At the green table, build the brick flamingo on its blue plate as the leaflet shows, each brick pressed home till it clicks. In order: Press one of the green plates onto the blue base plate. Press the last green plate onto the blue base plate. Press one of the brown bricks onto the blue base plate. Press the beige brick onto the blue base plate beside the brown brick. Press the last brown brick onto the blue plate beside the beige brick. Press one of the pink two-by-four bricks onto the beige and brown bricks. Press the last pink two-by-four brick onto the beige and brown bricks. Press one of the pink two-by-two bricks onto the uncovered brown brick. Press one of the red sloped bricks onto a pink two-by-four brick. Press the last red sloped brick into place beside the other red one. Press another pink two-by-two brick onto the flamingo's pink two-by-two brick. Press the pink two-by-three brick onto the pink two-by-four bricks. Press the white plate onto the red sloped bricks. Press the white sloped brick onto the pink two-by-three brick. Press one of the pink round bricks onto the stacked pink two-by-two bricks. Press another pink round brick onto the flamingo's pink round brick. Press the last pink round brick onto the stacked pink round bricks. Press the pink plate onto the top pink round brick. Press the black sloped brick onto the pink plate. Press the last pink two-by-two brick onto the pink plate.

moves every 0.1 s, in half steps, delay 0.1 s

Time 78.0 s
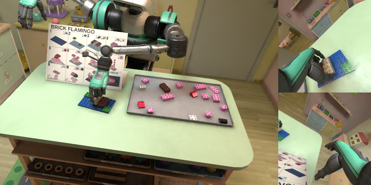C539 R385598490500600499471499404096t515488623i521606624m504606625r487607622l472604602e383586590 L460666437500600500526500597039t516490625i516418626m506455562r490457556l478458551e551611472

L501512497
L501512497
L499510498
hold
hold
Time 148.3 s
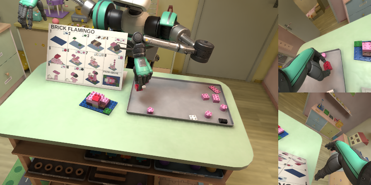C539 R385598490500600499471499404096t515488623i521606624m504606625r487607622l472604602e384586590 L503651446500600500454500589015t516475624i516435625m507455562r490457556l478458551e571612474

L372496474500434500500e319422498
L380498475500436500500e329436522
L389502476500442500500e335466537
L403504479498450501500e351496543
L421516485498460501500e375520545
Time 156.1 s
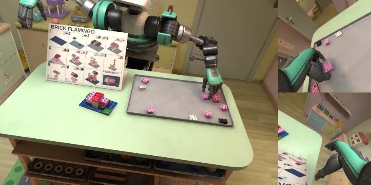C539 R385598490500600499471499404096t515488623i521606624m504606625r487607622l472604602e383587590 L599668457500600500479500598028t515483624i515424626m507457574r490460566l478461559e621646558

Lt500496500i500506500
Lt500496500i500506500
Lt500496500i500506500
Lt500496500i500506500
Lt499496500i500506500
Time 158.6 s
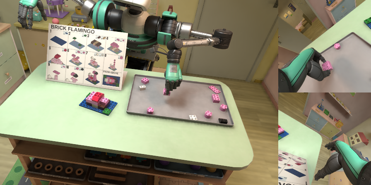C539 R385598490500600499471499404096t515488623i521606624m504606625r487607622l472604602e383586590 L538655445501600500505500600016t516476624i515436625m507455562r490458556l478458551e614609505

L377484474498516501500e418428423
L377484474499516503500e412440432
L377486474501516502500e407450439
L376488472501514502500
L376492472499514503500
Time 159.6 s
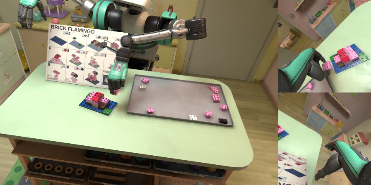C539 R385598490500600499471499404096t515488623i521606624m504606625r487607622l472604602e383586590 L476650433501600500531500595016t516476624i515436625m507455562r490458556l478458551e563592478

L467514487499504503500
L489506493
hold
hold
hold
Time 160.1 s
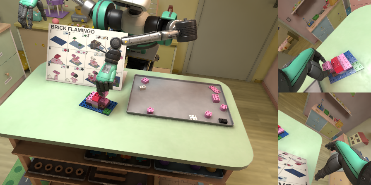C539 R385598490500600499471499404096t515488623i521606624m504606625r487607622l472604602e383586590 L469652432500600500533500594016t516476624i515436625m507455562r490458556l478458551e559593477

hold
L503506493500504500500
L506510491500506500500
L505522492
L500530496
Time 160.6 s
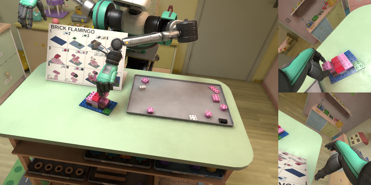C539 R385598490500600499471499404096t515488623i521606624m504606625r487607622l472604602e383586590 L470653431500600500536500593016t516476624i515436625m507455562r490458556l478458551e560594476

L495528499
L494520501
L497514499
L499512498
L501512497
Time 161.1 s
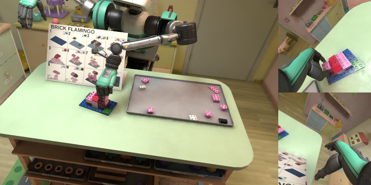C539 R385598490500600499471499404096t515488623i521606624m504606625r487607622l472604602e383586590 L469658431500600500536500593016t516476624i515436625m507455562r490458556l478458551e560596476

L499510498
hold
L501508497
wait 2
L501514497
L501522497e498494501
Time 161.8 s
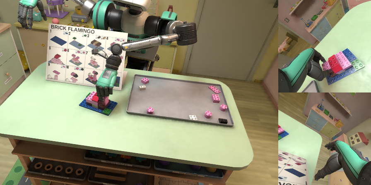C539 R385598491500600499471499404096t515488623i521606624m504606625r487607622l472604602e383586590 L469658431500600499536501593016t516476624i515436625m507455562r490458556l478458551e560597476

L501528497e498496501
L501530497e500500500
Le503508498
hold
hold
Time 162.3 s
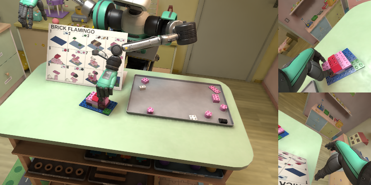C539 R385598491500600499471499404096t515488623i521606624m504606625r487607622l472604602e383586590 L469659431499600499536501593016t516476624i515436625m507455562r490458556l478458551e559597476

hold
L501514497t502476493i504524491r500499500
L501504497t500492498i501509498
L501502497t500501500i500499500r500501500
Lt500501500i500499500r500501500
Lt500501500i500498500
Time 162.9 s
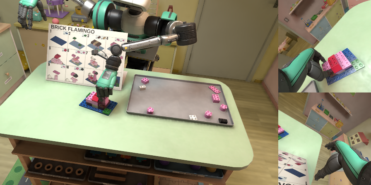C539 R385599490500600499471499404096t515488623i521606624m504606625r487607622l472604602e383587590 L469659431500600500536500593019t515478624i515434625m507455562r490458556l478458551e559597476

L501500497t500501500i500498500
L501480497t500505500i500494500m500501502r500500501l500501501
L506460499500502500500t500509500i500488500m500501506r500502503
L540458504500510500500t500511500i500486500r500501506l501502505e549478515
L578470509502520499500t500507500i500490500m499500506r500501504l501501504e592484524
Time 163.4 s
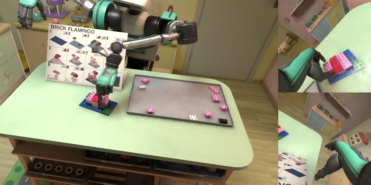C539 R385598490500600499471499404096t515488623i521606624m504606625r487607622l472604602e383586590 L470655431500600500536501593027t515483624i515427626m507456565r490459557l478459552e561595476

L609484514502528499500m499500506r500500503
L620498516500530500500r500500502l500500502
L624506516500532500500m500500503r500500502
L624508519502532499500r500500502l500500502e626538566
L624512519502532499500r500500502e612544573
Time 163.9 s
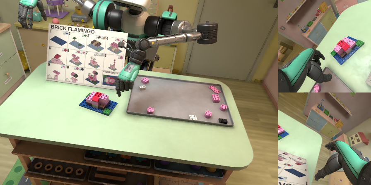C539 R385598490500600499471499404096t515488623i521606624m504606625r487607622l472604602e383587590 L499650435500600499559501581039t515490624i515417626m506456574r490460563l478461557e596600488

L624516519502532499500r500500502l501500502e603550581
L624518516502532499500r500500502
L624520516503532498500
L623526517503532498500l500500501
L623526517502532499500
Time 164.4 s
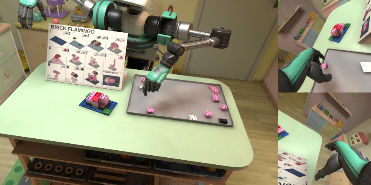C539 R385598491500600499471499404096t515488623i521606624m504606625r487607622l472604602e383586590 L531654441500600499579501562039t515490624i515417626m506456574r490460566l479461559e617614509

L624524516502532499500
L624522516502532499500
L624522516503532498500
L625522518503532498500e512532551
L625518518502534499500e508528537
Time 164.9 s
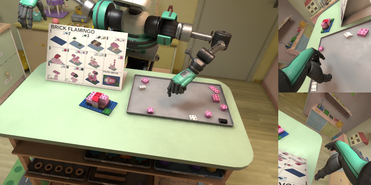C539 R385598491500600499471499404096t515488623i521606624m504606625r487607622l472604602e383586590 L562659446500600499593500538039t515490624i515417626m506456574r490460566l479461560e624624526

L626514515502534499500e505522527
L626510515502532499500e504512521
L625508518503532498500e501506509
L625504518503532498500
L617504516502530499500
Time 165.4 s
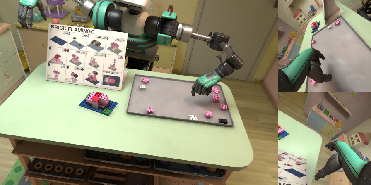C539 R385598490500600499471499404096t515488623i521606624m504606625r487607622l472604602e383586590 L594661451499600499600501510039t515490624i515417626m506456574r490460566l479461560e625627530

L593514511502524499500
L565524507503518498500
L534520503
L513510499501504497500
hold
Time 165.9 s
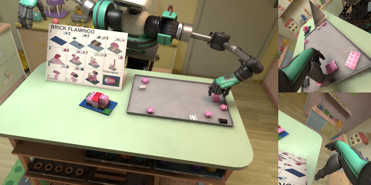C539 R385598490500600499471499404096t515488623i521606624m504606625r487607622l472604602e383586590 L612664454499600500600501494039t515490624i515417626m506456574r490460566l479461560e624626528

hold
hold
L499506498t499495500i500505500
L501510497
L502520499t500495500i500505500
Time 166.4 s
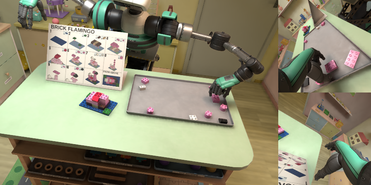C539 R385598490500600499471499404096t515488623i521606624m504606625r487607622l472604602e383586590 L613665454500600500600500494034t515487624i515421626m506456574r490460566l479461560e624626528

L499528498t500496500i500505500
L499528498500502500500t500496500i500506500
L499520498t500496500i500506500
L499512498t500496500i500506500
Lt500496500i500506500
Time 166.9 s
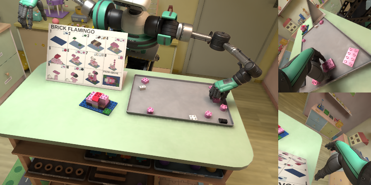C539 R385598490500600499471499404096t515488623i521606624m504606625r487607622l472604602e383586590 L613670454500600500600500493024t515481624i515429626m506456574r490460566l479461560e625626529

Lt500496500i500506500
Lt500496500i500506500
Lt500496500i500506500
Lt501495499i501507498
Lt502483496i503518494m500500498r500500497l500500498
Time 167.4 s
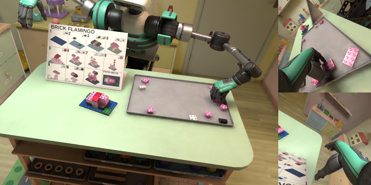C539 R385598490500600499471499404096t515488623i521606624m504606625r487607622l472604602e383586590 L613670454500600499600500493018t515478625i515435626m506456574r490460566l479461560e625626529

Lt503471490i505528488m500500497l501500497
Lt503467488i505530486m500500497r500500497
Lt503467488i506531486m500500497r500500497l501499497
L501498497m500500497r500500497
L501480497m500500497r500500497l500500498
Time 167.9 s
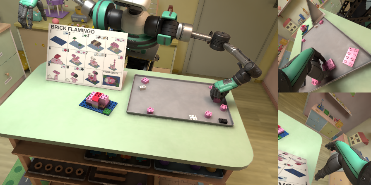C539 R385598490500600499471499404096t515488623i521606624m504606625r487607622l472604602e383586590 L613670454500600500600500493015t515476624i515436625m506456569r490460561l479460555e624626529

L493460497500498500500m500500497r500500497l500500498
L461452493500490500500
L422460491502482499500m500500497r500499497l500499498e501512509
L394478487502476499500
L380494486500472500500m500500497l500499498
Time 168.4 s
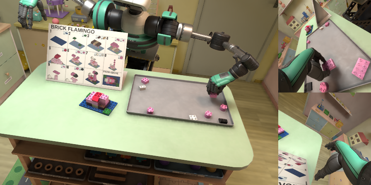C539 R385599491500600499471499404096t515488623i521606624m504606625r487607622l472604602e383587590 L599660452501600500600499504015t515476624i515436625m506456565r490459557l479459552e625627529

L374502485498472501500
L372502486498472501500m500499498r500499499l500499499
L371498484499470503500
L373494483499470503500
L373492483498470501500r499498500
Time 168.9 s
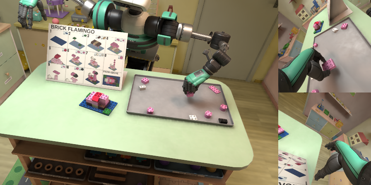C539 R385598490500600499471499404096t515488623i521606624m504606625r487607622l472604602e383586590 L567658449501600500596499529016t515476624i515436625m506455562r490458556l478458551e624624526

L371492484498470501500
L371490484498470501500
L373488483499472503500
L373488483498472501500e466458429
Re502496503 L373488483498470501500e454446425
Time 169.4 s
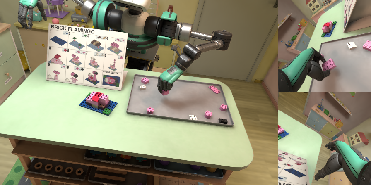C539 R385598490500600499471499404096t515488623i521606624m504606625r487607622l472604602e383586590 L535654445501600500585499552016t515476624i515436625m506455562r490457556l478458551e618616510

L371486484498470501500e441438421
L373488483498470501500e429440421
L373488483498470501500e417442424
L373492483498470501500e403442428
L373494483498472501500
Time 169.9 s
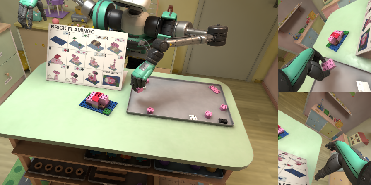C539 R385598490500600499471499404096t515488623i521606624m504606625r487607622l472604602e384586590 L502651442501600500569499572016t515476624i515436625m506455562r490457556l478458551e598600490

L370494483498472501500
L370500483498470501500e372462451
L370502483498470501500e365468462
L373504483498470501500e362472476
L379506485498472501500
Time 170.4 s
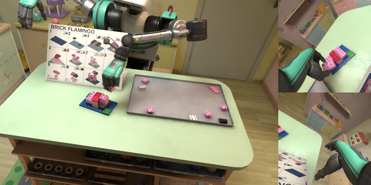C539 R385598490500600499471499404096t515488623i521606624m504606625r487607622l472604602e384586590 L470649438500600500549500587016t515476624i515436625m506455562r490457556l478458551e564592478

L401512487500478500500
L429518491500484500500
L463514492
L488508496498496501500
hold
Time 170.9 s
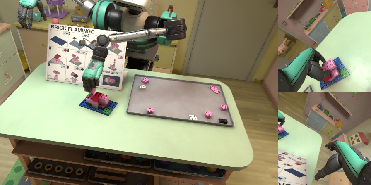C539 R385598490500600499471499404096t515488623i521606624m504606625r487607622l472604602e384586590 L454651436500600500538500593016t515476624i515436625m506455562r490457556l478458551e546593477

hold
hold
L497506499t502468488r500500499
L497510502
L497522502
L498532501
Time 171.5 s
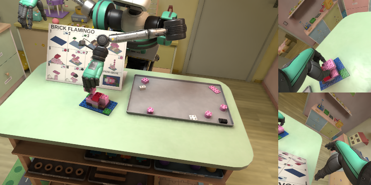C539 R385598490500600499471499404096t515488623i521606624m504606625r487607622l472604602e384586590 L454652437500600500537500593016t515476624i515436625m506455562r490457556l478458551e546594477

L502530499
L504520495
L504512495e507494503
L501512497e501494502
L499512498e501496502
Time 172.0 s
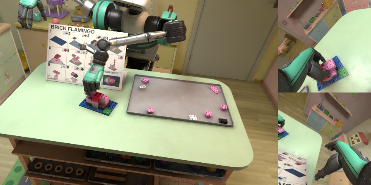C539 R385598490500600499471499404096t515488623i521606624m504606625r487607622l472604602e384586590 L455657437500600500537500593016t514476624i515436625m506455562r490457556l478458551e546595476

L499512498
hold
hold
hold
L499510498
L501516497
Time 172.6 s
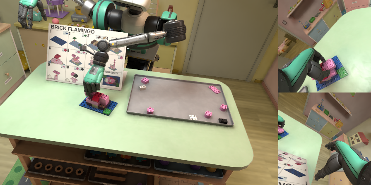C539 R385598491500600499471499404096t515488623i521606624m504606625r487607622l472604602e384586590 L454658437500600500537500593016t514476624i515436625m506455562r490457556l478458551e546595476

L501520497
L501524497
L501528497
L501528497
hold
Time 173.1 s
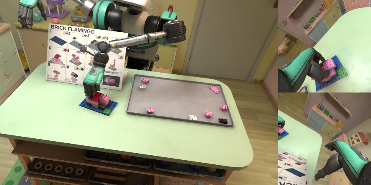C539 R385598491500600499471499404096t515488623i521606624m504606625r487607622l472604602e384586590 L454659437499600499537501593016t514476624i515436625m506455562r490457556l478458551e546596476

L501528497
hold
hold
L501514497t503476493i505524491
L501502497t501492499i501509498
L499502498t499501500i499500500
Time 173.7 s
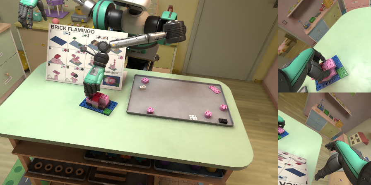C539 R385598491500600499471499404096t515488623i521606624m504606625r487607622l472604602e384586590 L455659436500600500537500593017t516476624i518435626m506455562r490457556l478458551e546596476

Lt498501500i497499500
Lt499501500i499498500
L502500499t499501499i499498499
L499490498t500504499i500493499m500501502r500501501l500501501
L498478497t500506500i500490500m500501506r500501502
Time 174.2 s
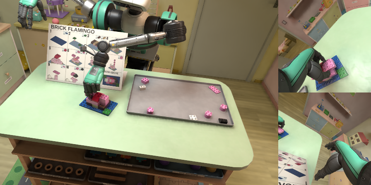C539 R385598490500600499471499404096t515488623i521606624m504606625r487607622l472604602e384586590 L455658437500600500537500593022t514480624i515431625m506455563r490457556l478458551e546596476

L499472498t501504501r500502506l501502505e505478509
L501474497t501501501i500497500m500500506r500501504l501501503
L499486498m500500506l501501506
Lt500499500r500502503
Lm500500503r500502503l500501504
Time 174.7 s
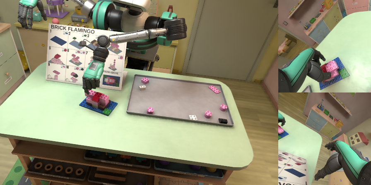C539 R385598490500600499471499404096t515488623i521606624m504606625r487607622l472604602e384586590 L454652437500600500537500593028t515483624i515424625m506456573r490460562l479461558e546593477

Lr500501503
hold
Lr500499501
Lt500501500i500498500
Lt500507501i500491501
Lt500517501i500481501r500500501
Lt500522500i500479500
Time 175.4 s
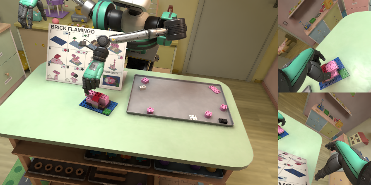C539 R385598490500600499471499404096t515488623i521606624m504606625r487607622l472604602e384586590 L454652437500600500537500593036t515487625i515417626m506456574r490460565l478461560e546593477

Lt500521497i500481497
Lt500513497
hold
hold
Lt500501500
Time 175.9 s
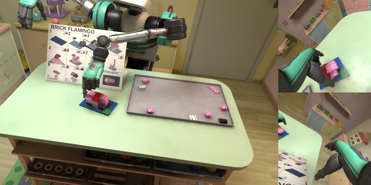C539 R385598490500600499471499404096t515488623i521606624m504606625r487607622l472604602e384586590 L454652437500600500537500593071t515512623i515398625m506456574r490460566l478461560e546593477

L508500498500502500500t500489502i500505501
L525490494500508500500t500484501i500511500
L552486490500514500500t500485498i500510500
L586492483500520500500t500490493i500506497e598498504
L609500479500526500500t500490486i500507489e621506511
L620504479503530501500t501490485i501511482e629514520
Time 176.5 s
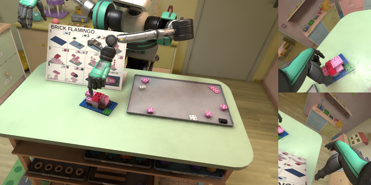C539 R385598490500600499471499404096t515488623i521606624m504606625r487607622l472604602e384586590 L468650435500600499548501588044t515492620i515412624m506456574r490460566l478461560e565593478

L623512479503530501500t500495491i501510485e624524528
L622514478502530499500t500496495i500503493
L622520478502532499500t500498500i500500501
L622522478502532499500t501493498i501505498m500500498r500499498l501499498
L622524478500530500500t500499500i500501499m500501500r500499500l501500500
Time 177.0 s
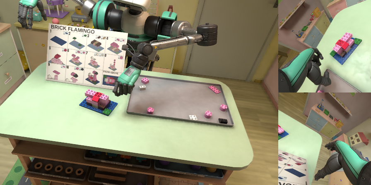C539 R385598491500600499471499404096t515488623i521606624m504606625r487607622l472604602e384586590 L499653430500600500570500572029t516483607i516422609m506456574r490460566l478461560e594603486

L620526479500530500500t500496498i500505498m500500499r500500499l500500499e575536550
L620526479502530499500t500503500i500498501m500500501r500500501l500500501e560532548
L620524479501532497500r500500501e550530544
L622526478501532497500e541526541
L622524478502532499500t500501500e532520534
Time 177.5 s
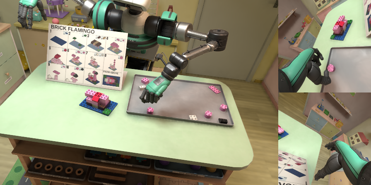C539 R385598491500600499471499404096t515488623i521606624m504606625r487607622l472604602e384586590 L531658425500600500586500551028t516483606i516424608m506456574r490460566l479461560e609612498

L622516478500532500500
L622512478500532500500
L622512478502532499500
L618520478502530499500
L601530481500526500500
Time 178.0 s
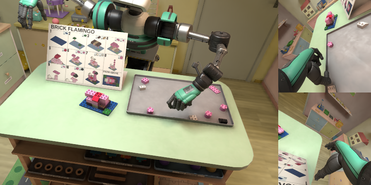C539 R385598491500600499471499404096t515488623i521606624m504606625r487607622l472604602e384586590 L563662420499600500597501526028t516483607i517424608m506456574r490460566l479461560e612616501

L571542485499518498500
L539540491501512497500
L516524495
hold
hold
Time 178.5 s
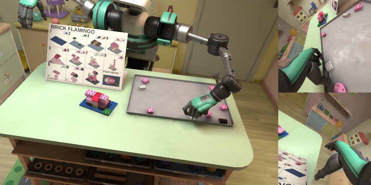C539 R385598490500600499471499404096t515488623i521606624m504606625r487607622l472604602e384587590 L576669418500600500599500514028t516483607i517424608m506456574r490460566l479461560e610617498

L499504498
hold
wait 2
L499506498500498500500
L497510499
L498522501500498500500
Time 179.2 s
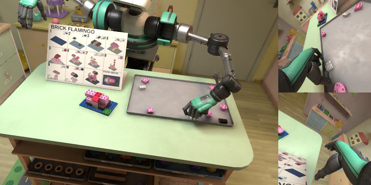C539 R385598490500600499471499404096t515488623i521606624m504606625r487607622l472604602e384586590 L576669418500600500599500515028t516483607i517424608m506456574r490460566l479461560e610617499

L497532499e503498505
L499536498
L499530498
L500522500
hold
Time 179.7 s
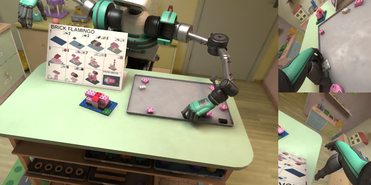C539 R385598491500600499471499404096t515488623i521606624m504606625r487607622l472604602e384586590 L576676418500600500599500515028t516483607i517424607m506456574r490460566l479461560e610618499

L501506497
hold
Lt500497500i500502501
L501504497t500495500i500505501
L501500497i500505500
Lt500497500i500505500
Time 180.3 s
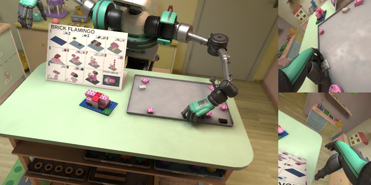C539 R385598490500600499471499404096t515488623i521606624m504606625r487607622l472604602e384586590 L576676418500600500599500515022t516479607i517428608m506456574r490460566l479461560e610618499

Li501505500
Lt501498500i501505500
Lt501497500i501505500
Lt501496500i501505500
Lt500499499i500502499
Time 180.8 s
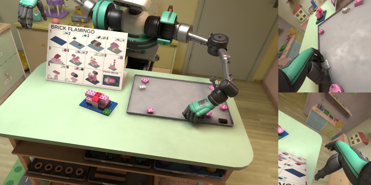C539 R385598490500600499471499404096t515488623i521606624m504606625r487607622l472604602e384586590 L576675418500600500599500515016t517476607i518434608m506456574r490460566l479461560e610618499

Lt500497498i500503498m500500498r500500498l500500498
Lt500496498i500505498m500500497r500500497
Lt500495499i501506498m500500497r500500497l500500497
Li501507498m500500497r500500497
L499502498t500495498i502508497m500500497l501499498
L501480497
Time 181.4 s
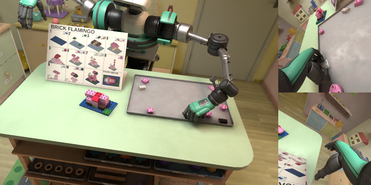C539 R385598491500600499471499404096t515488623i521606624m504606625r487607622l472604602e384586590 L576675418500600500599500515016t517475607i517433608m506456570r490460562l478461556e610618499

L492458498500498500500t500493497i501509496m500500497r500499498l500499498
L455452504500488500500
L410464510500476500500t500492497i501510496m500499498r500499498l500500498
L380482514500468500500
L371492515500464500500t500490496i502511495m500499498r500499498l500499498e504488507
